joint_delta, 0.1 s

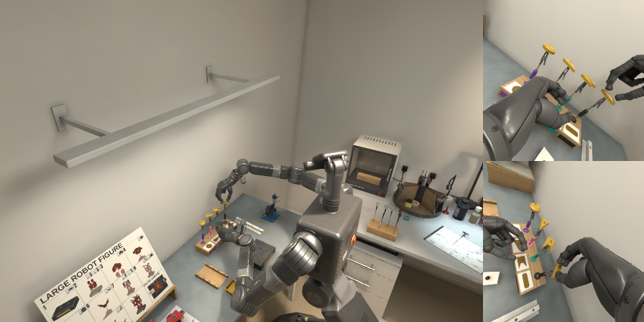R joints 78 31 -67 73 78 -63 -8, 615 -118 966, 1 1 -100, 70 71 1, 16, tips 15 31 125, 24 61 126, 6 63 126, -10 40 66, -21 39 59. L joints 32 18 -61 96 146 50 -28, 549 -35 877, 60 -75 -28, -78 -63 0, 23, tips 15 -28 124, 23 -66 125, 6 -66 126, -10 -40 66, -21 -39 60. Torso joints 296. Base. Camera -230 941 1961, 50 -72 -48, -82 -57 0

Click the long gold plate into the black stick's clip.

R503498498501496495511492t500503500i500496500m500495500r500500500l501500500 Lt500500500i500499500m499500499r500500501l500500500 B500500500
